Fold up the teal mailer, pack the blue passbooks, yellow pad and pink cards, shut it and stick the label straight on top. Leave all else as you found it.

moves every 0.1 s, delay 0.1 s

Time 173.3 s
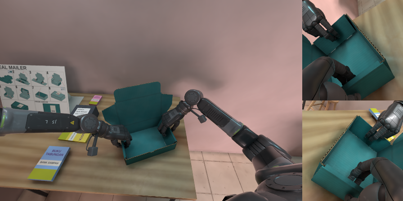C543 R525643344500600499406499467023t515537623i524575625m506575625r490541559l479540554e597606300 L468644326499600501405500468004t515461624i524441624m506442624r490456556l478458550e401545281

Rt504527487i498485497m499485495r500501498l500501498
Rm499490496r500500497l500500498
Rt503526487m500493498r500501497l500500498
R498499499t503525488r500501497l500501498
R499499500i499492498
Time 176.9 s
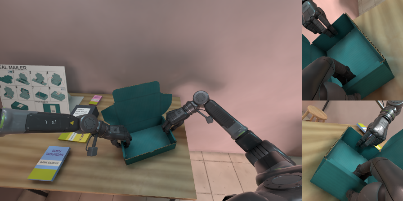C543 R526642345480598493408479468004t515547622i523566625m507566624r490543555l478542551e599608296 L468644326500600501405500468004t515461624i524441624m506442624r490456556l478458550e401546280

R497496499503499490500
R498497499502499493500
hold
hold
hold
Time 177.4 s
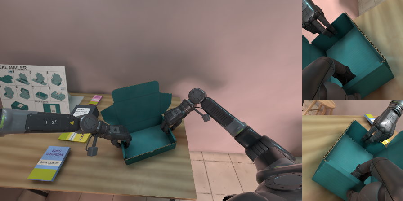C543 R526641345493600498406493467004t515547622i524566625m506566624r490543555l478542551e599606299 L468644325500600501405500468004t515461624i524441624m506442624r490456556l478458550e401546280

hold
hold
R500500499
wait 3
R499501499500500498500t501512495i499493498m500493498
R498502499501500497500t500499500i500499500m500499500r500500499
R497503499501500496500i500501500m500501500r500500499
R496503499501499496500t500499499i500502500m500502500r500500499
R496503499501500496500t500500499i500503500m500503500r500500501
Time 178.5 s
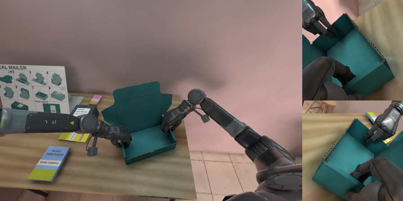C543 R526642345495600499406495467007t515544623i524566625m506566624r490543554l478542551e598606299 L468644325500600501405500468004t515461624i524441624m506442624r490456556l478458550e401545280

R496503499501500497500t500500499i500503500m500503500
Rt500490500i500505500m500505500r500498502l501498502
R497500499500500499500t501484501i500503501m500503501r500498505l500499502
Rt501482501i500501501m500501501l500499504
Rt500492501i500498501m500498501r500499507l500499503
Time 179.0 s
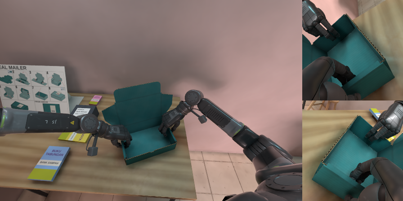C543 R525643344500600500406499467023t515534623i524571625m506572624r490541557l478541552e597606300 L468644326499600501405500468004t515461624i524441624m506442624r490456556l478458550e401545281

R500500500i500496500m500496500l501498504
Rt500502500m500496500r500500505l501498503
Rr500500504l501499504
R499501500t500501500i500499500r499500504l500500502
Rr499501504
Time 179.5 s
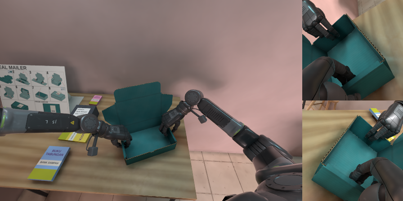C543 R525643344500600500406500467027t515526624i524568626m506567625r490540564l479538558e597606300 L468644326499600501405500468004t515461624i524441624m506442624r490456556l478458550e401545281

hold
Rr500501503
hold
hold
Rt500505500i500494500m500495500r500500501l501500501
R500502500r500500499
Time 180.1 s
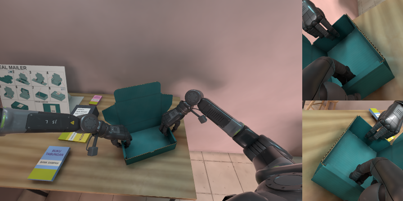C543 R525643344499600500406499467026t515526624i524567626m506567625r490540567l478539559e597606300 L468644326499600501405500468004t515461624i524441624m506442624r490456556l478458550e401545281

Ri500494500m500495500
Rt500504500i500494500m500495500
Rt500504500i500494500m500495500
Rt500504500i500499499m500500499
Rt500504500m500501500r500500501
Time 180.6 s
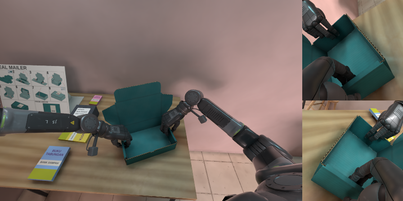C543 R525643344499600500406499467011t515534624i524560626m506560626r490540565l479539560e598606300 L468644326499600501405500468004t515461624i524441625m506442624r490456556l478458550e401545281

Rt500504500
Rt500504500
Rt500504500
Rt500504500
Rt500506498i499496499m500496498l500500499
Rt502517493i498490497m499490496r500500498l500500498
